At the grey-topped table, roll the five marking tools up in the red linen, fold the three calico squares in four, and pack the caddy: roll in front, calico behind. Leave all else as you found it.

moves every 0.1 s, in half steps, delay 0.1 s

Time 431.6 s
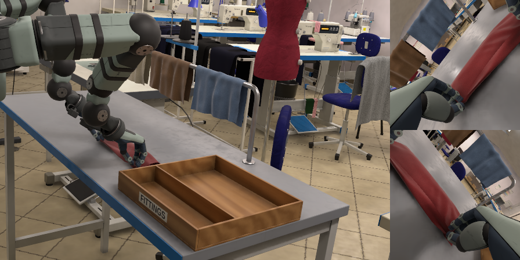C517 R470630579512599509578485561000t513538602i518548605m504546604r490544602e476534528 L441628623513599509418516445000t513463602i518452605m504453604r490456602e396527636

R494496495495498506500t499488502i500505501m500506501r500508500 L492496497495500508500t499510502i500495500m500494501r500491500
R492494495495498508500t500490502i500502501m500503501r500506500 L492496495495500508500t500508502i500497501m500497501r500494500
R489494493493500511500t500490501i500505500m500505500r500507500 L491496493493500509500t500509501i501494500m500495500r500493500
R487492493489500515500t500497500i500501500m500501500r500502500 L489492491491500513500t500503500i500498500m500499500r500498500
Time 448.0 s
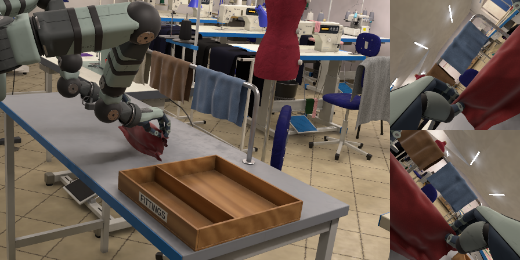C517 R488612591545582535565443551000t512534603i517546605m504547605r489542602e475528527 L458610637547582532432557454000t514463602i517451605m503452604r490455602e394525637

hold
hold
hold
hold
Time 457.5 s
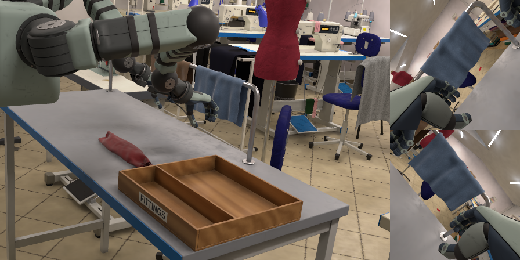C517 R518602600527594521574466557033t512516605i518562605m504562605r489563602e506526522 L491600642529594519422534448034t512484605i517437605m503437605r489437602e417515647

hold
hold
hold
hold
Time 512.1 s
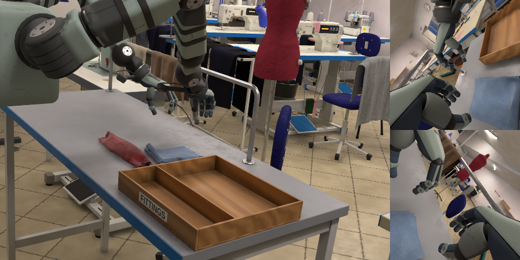C517 R516599602514597521543475587034t513516605i518563606m503563606r489563602e498506521 L488600620521598502402521500033t512484604i518438605m503438605r490437602e411510650

R494484501506528497500e492492519 L496480540503470490500
R494484501506526497500 L498478542503464490500
R494484501506526497500 L498480544503464490500
R494484501504526496500 L498478544503464490500m500499500r500499500
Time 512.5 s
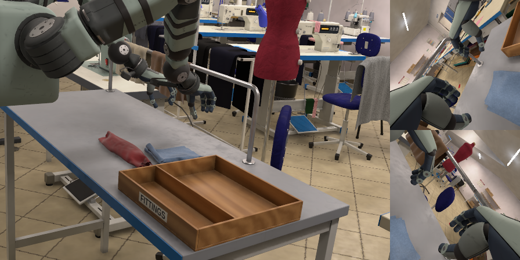C517 R515596602520595523559469575034t513516605i518563606m503563606r489563602e496504525 L488595630527596509407528477034t512484604i518437605m503438605r490437602e410507648

R494484501504526496500 L496478544503464490500
R494484501506524497500 L498478542503466490500
R496486500506522497500 L499480536503470490500
R496488500504518496500 L499484530501474492500
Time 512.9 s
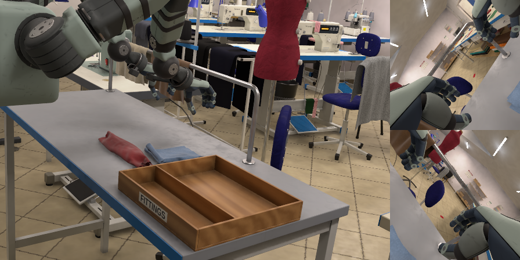C517 R515593603527594523570465562034t513516605i518563606m503563606r489563602e492501533 L488591639530594518418535455034t512484604i518437605m503437605r490436602e413505644

R496492500504514496500 L498488522501480494500
R496494500502510498500 L499490514502486496500e508506497
L499494506e504506500
R498496500500502500500 L498498502500498500500
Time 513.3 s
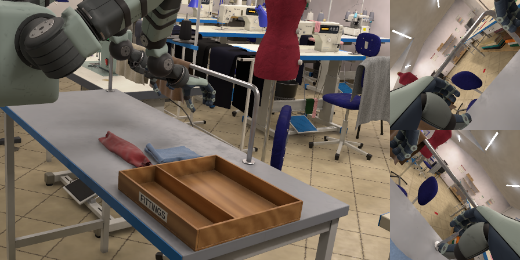C517 R515591603530593522574463557034t513516605i518563606m503563606r489563602e489501537 L488589643531593522424538447034t512484604i518437605m503437605r490436602e414505643

hold
R498498498
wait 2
R498500498
R500500496
hold
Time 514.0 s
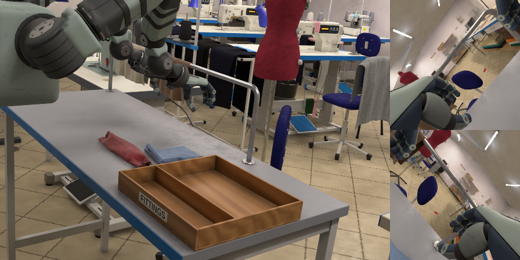C517 R515591603530593522574463556034t513516605i518563606m503563606r489563602e489501537 L488589643531593521424538447034t512484604i518437605m503437605r490436602e414505643

R498500498
hold
hold
B500503500
B500511500
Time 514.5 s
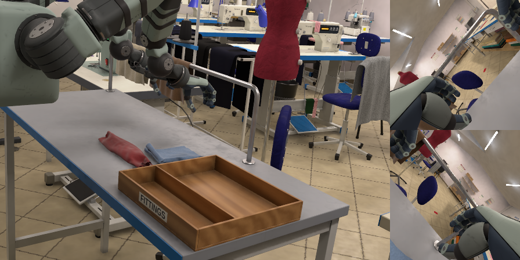C517 R515591603530593522574463556034t513516605i518563606m503563606r489563602e489501538 L488589643531593521424538447034t512484604i518437605m503437605r490436602e414505643

B500522500
B500533500
B500543500
B500552500
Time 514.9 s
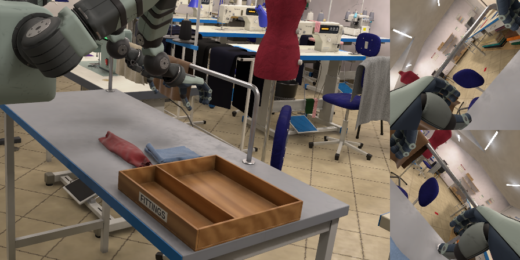C517 R509592611529593523574463556034t513516605i518563606m503563606r489563602e481501548 L482589651531593522424538447034t512484604i518437605m503437605r490436602e406505654

B500558500
B500561500
B500562500
B500561500
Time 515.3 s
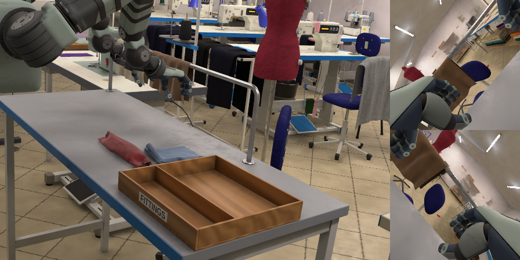C517 R494591632530593522574463556034t513516605i518563606m503563606r489563602e466501569 L467589672531593521424538447034t512484604i518437605m503437605r490436602e391505675

B500558500
B500552501
B500545501
B500536500
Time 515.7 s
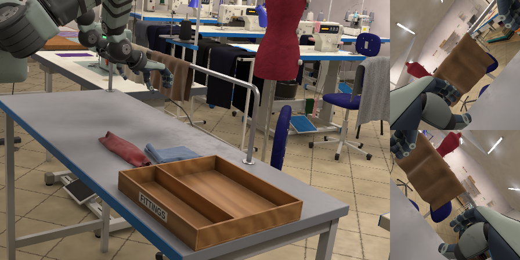C517 R479591652530593522574463557034t513516605i518563606m503563606r489563602e453501588 L452589692531593521424538447034t512484604i518437605m503437605r490436602e378505693

B500525500
B500513500
hold
hold
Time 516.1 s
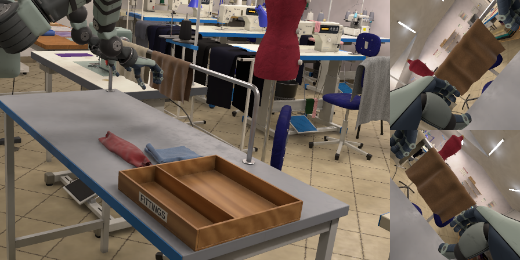C517 R474591660530593522574463557034t513516605i518563606m503563606r489563602e449501593 L447589700531593521424538447034t512484604i518437605m503437605r490436602e374505699

hold
hold
hold
hold
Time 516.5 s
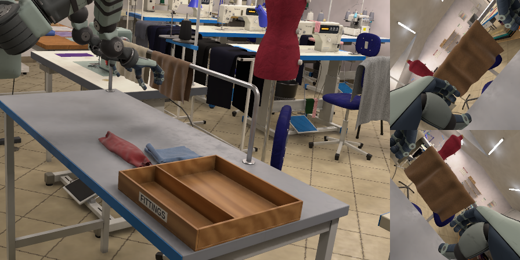C517 R474591658529593522574463556034t513516605i518563606m503563606r489563602e449501593 L448589699531593521424538447034t512484604i518437605m503437605r490436602e374505699

hold
hold
R504490500 L504490500500500502500
R508480505500500502500 L508482505498500504500
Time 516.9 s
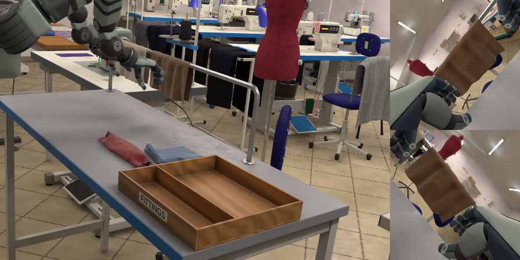C517 R474591659529593522574463557034t513516605i518563606m503563606r489563602e449501593 L448589699531593521424538447034t512484604i518437605m503437605r490436602e373505699

R511470511498500504500 L511472509495500506500
R517462514495500506500 L515462511495500508500
R522452518495500506500 L523452516493500509500
R526446521497500506500 L526446519493500511500
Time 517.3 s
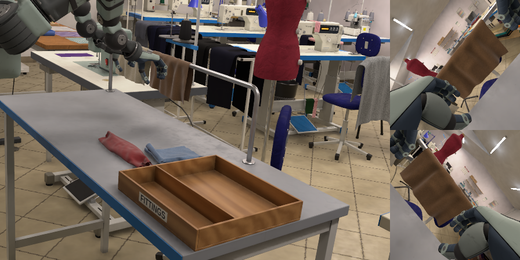C517 R478585662527594520575467557034t513516605i518563606m503563606r489563602e448497589 L451582701526595518422532445034t512484604i518437605m503437605r490436602e370501699

R530444523495500508500 L530444523493500513500
R534446525495500508500 L534446525490500515500
R536450526495500510500 L537454528488500517500
R537456528493500509500 L539462530486500521500
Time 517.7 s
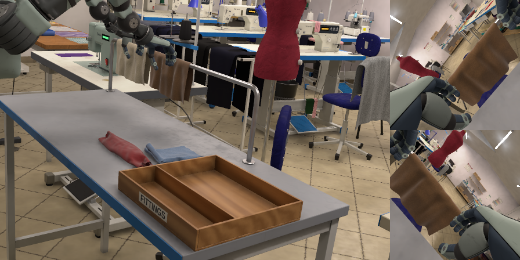C517 R485574667522596517577473558034t513516605i518563606m503563606r489563602e446495587 L457571706516598512420520444034t512484604i518437605m503437605r490436602e370498697

R537462528493500509500 L541468530484500523500
R536470528493500509500 L541474530484500523500
R534476525493500509500 L537480530484500523500
R534484525493500509500 L536488528486500521500
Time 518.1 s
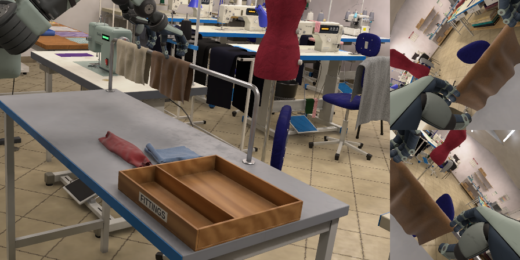C517 R493567673514598511578482559034t513516605i518563606m503563606r489563602e445496592 L466565713499600500418499443034t512484604i518437605m503437605r490436602e380503690

R534494525495500510500 L536498528488498517500
R534506523495500508500 L534506527491498511500e580588445
R528516519495500506500 L528510523493500507500e564596460
R519520516496500504500 L523512516496500504500
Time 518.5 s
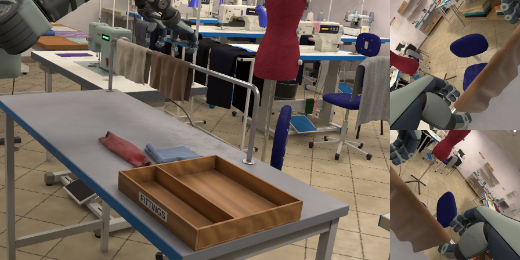C517 R501567679508599507579490560034t513516605i518563606m503563606r489563602e446503600 L474565719488599491419485443034t512484604i518437605m503437605r490436602e396519679

R511516511498500504500 L513512509498500502500
R507510507 L504510504498500504500
R502504502500500500500 L496504502
hold
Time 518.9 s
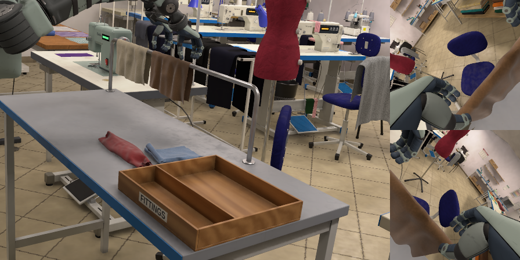C517 R504570681505600505580493560034t513516605i518563606m503563606r489563602e446507604 L478568721484598489420481444034t512484604i518437605m503437605r490436602e399530679

hold
hold
hold
R498502498 L492502497
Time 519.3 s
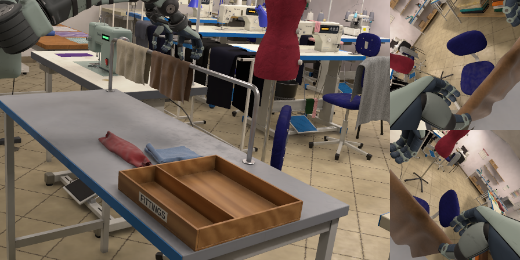C517 R504570681506600505580493560034t513516605i518563606m503563606r489563602e446507604 L478567721484598489420481444034t512484604i518437605m503437605r490436602e399530680

R498506498t500501500i500499500m500499500r500499500 L490506497t500499500i500501500m500501500r500501500e498490502
R496510498 L488510497t500496500i500502500e496482502
R496512498r500498500 L488510497t500499500i500501500m500502500e494482501
R496514498t500501500i500498500m500499500 L488512495t500498500i500501500r500502500e496488504
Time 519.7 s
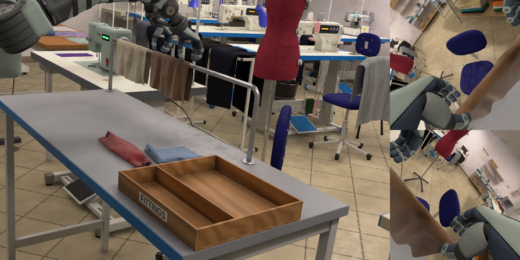C517 R504572681506600505580493560033t513517605i518562606m503562606r489563602e447507604 L477569721484598489420481444031t512482604i518438605m503438605r490437602e398526680

R496514498t500501500 L488512495t500496500i500502500m500502500e496494500
R496510498 L490510495t500499500i499500500m500501500
R496506498 L490506497t500501500i500501500
L492502497
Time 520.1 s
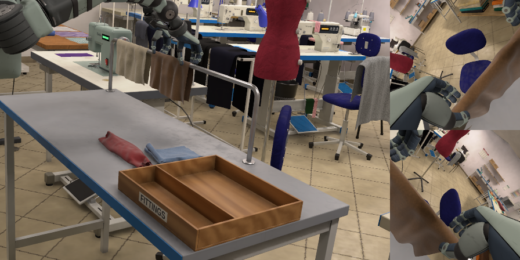C517 R504575681506600505580493560031t513518605i518561606m504561605r489562602e447508604 L476572721484598489420481443028t513480604i517439605m503439605r490439602e397523680

hold
Rt500502500i500497500m500498500r500498500 Lt500499500i500501500m500502500r500502500
Rt500503500i500498500m500499500r500497500 Lm500501500r500503500
Rt500506499i500496499m500498499 Lt501495499i500502499m500502499
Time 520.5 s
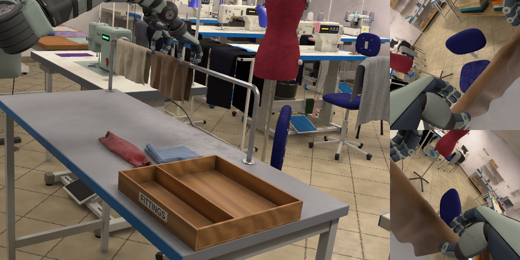C517 R504575681506600505580493560028t513519605i518559606m504560605r489560602e447508604 L476572721484598489420481443028t512481604i518440605m504440605r490440602e397524680

Rt500501500i500499500m500499500 Lt500498500i500502500m500502500
Rt500501500m500498500 Lt500498500i500501500m500501500
Rt500499500 Lt500501501i500499501
Rt500501500i500498500r500498500 Lt500499500i500502500m500502500r500502500
Ri500498500r500497500 Li500501500m500501500
Rt500505499i500496499m500499499 Lt500495499i500503500m500502500r500502500
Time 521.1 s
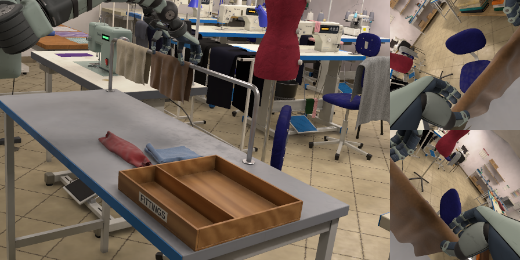C517 R504575681506600505580493560024t513521604i518557605m504558605r489558602e447508604 L476572721484598489420481443024t513479604i518442605m504443605r490443602e397524680

Rt500501500i500499500m500499500 Lt500498500m500502500
Rt500501500i500498500r500497500 Lt500498500i500501500m500501500
Rt500503499i500498499m500499500r500495500 Lt500496499i500502499m500502499r500505500
Rt500499500i500501500m500499500r500501500 Lt500501500i500501500m499500500r500501500
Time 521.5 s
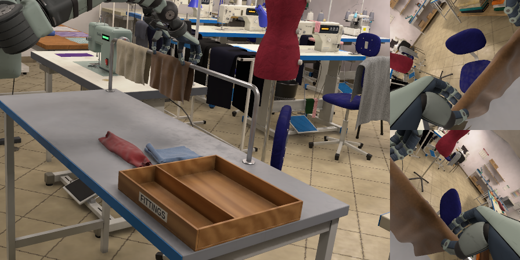C517 R504575681506600505580493560020t513523604i518555605m504557605r489555602e447508604 L476572721484598489420481444019t513476604i518444605m504444605r490444602e397524680

Rt500499500i500501500m500498500r500502500 Lt500497500i500503500m500501500r500504500
Rt500499501i500500501m500499500r500501500 Lt500498500r500503500
Rt500499500i500501500m499500500r500498500 Lm500502500
R498500498t500505499i500497499m500499499r500495500 Lt500496499i500503499r500503500
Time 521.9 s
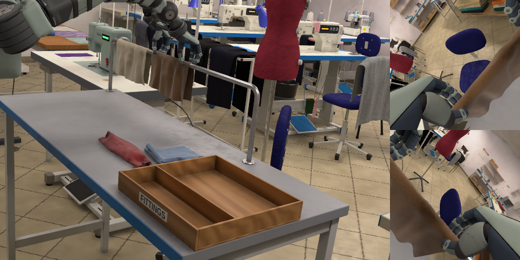C517 R504575681506600505580493560019t513523604i518555605m504555605r489555602e447508604 L476572721484598489420481443016t513474604i518446605m503445605r490448602e397523680

Rt500501500i500498500m500499500r500499500
Rt500501500i500499500m501500500r500498500 Lm500502499r500503500
Rt500503499i500498499m500499500r500498500 Lm500501500
Rt500504499i500497499r500497500
